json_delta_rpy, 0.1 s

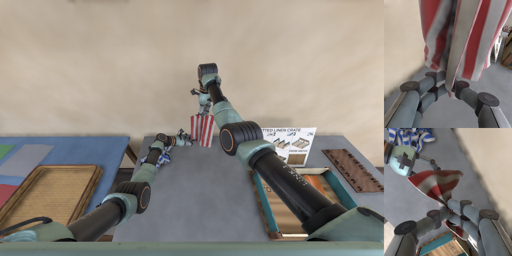R 666 -65 407, 0 0 -100, 87 -50 0, 0, tips 0 -6 143, 12 7 145, -12 7 145. L 648 -3 195, 43 -76 -50, -85 -52 7, 0, tips 0 9 147, 12 -8 148, -12 -5 147. Base. Head 0 48. Camera 132 0 887, 67 0 -74, 0 -100 0

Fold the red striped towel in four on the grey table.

{"right": {"position": {"x": 0.3, "y": 0.5, "z": 0.2}, "rotation": {"roll": 0.0, "pitch": -0.2, "yaw": 1.6}}, "left": {"position": {"x": -8.0, "y": 1.8, "z": 1.2}, "rotation": {"roll": -0.8, "pitch": 1.0, "yaw": -0.5}}}
